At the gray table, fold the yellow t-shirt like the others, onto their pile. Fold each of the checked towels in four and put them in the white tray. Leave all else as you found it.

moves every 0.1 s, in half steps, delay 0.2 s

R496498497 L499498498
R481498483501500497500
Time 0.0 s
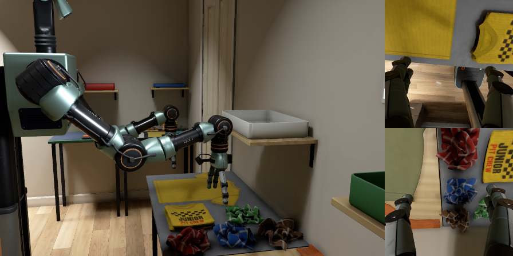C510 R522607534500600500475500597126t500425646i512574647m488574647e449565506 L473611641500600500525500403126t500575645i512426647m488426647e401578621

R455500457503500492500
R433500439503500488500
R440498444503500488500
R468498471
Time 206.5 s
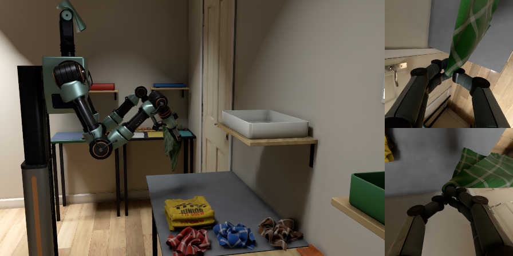C510 R482584648535581546453472584000t500494646i512503647m488506647e400584607 L459584732558581507424557469000t500504645i512496648m488498645e367586709

R497542499e502544499 L498540501e504542503
R497542499e500544500 L497542499e503542501
R497540499e502544499 L497542499e503544501
R497536499e504542500 L497536499e505542502
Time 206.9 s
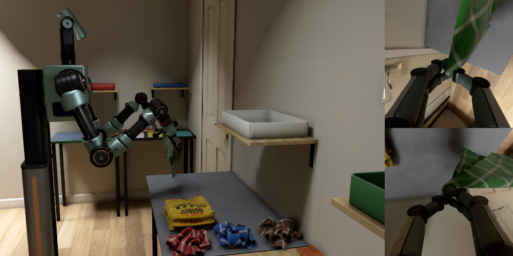C510 R482593648535581546453472584000t500494646i512503647m488506647e400593607 L459593732558581507424557469000t500504645i512496648m488498645e367595709

R499530498e507540501 L498530501e509540505
R499520498e507530501 L500520500e510530502
hold
L497498499
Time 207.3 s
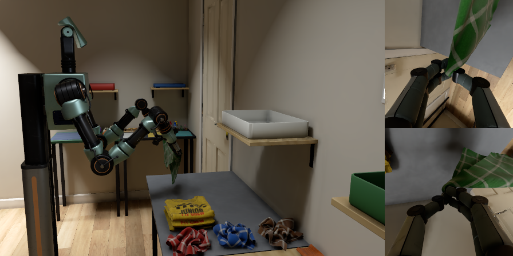C510 R482601648535581546453472584000t500494646i512503647m488506647e400602607 L459601732558582507424556469000t500504645i512496648m488498645e368604710

hold
hold
hold
hold
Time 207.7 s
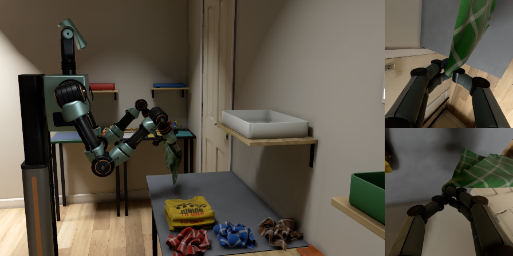C510 R482601648535581546453472584000t500494646i512503647m488506647e401604607 L459601732558581507424557469000t500504645i512496648m488498645e369605710

hold
hold
hold
hold
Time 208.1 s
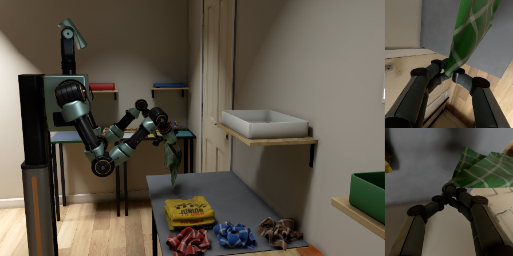C510 R482601648535581546453472584000t500494646i512503647m488506647e401604607 L460601732558581507424556469000t500504645i512496648m488498645e369605710

hold
R515498489496500502500 L524498491496504500500
R530498479494500501500 L550498483493508499500
R541498474492500502500 L563498479491508500500
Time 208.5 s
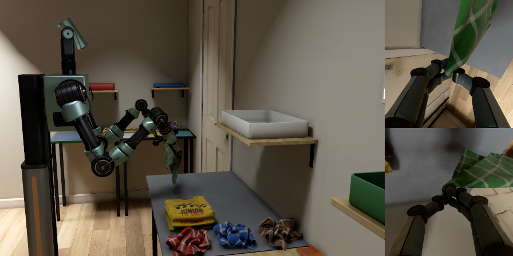C510 R482601648535581546453472584000t500494646i512503647m488506647e401604607 L460601732558582506424556469000t500504645i512496648m488498645e369606710

R540500477492502502500 L562500482493508499500
R536498478492502502500 L560498483493508499500
R533498480492502502500 L561498484496508500500
R533496480491500500500 L562496486496506500500
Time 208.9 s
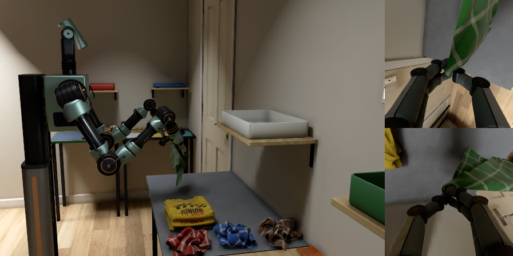C510 R490602643534584541454476586000t500494646i512503647m488506647e409601603 L473602728558582498422555470000t500504645i512496648m488498645e377602710

R533498482491500500500 L562498486497506499500
R533500485490502498500 L563500488
R532502487492502497500 L563504488502504499500
R530506488492502497500 L562506491502504499500
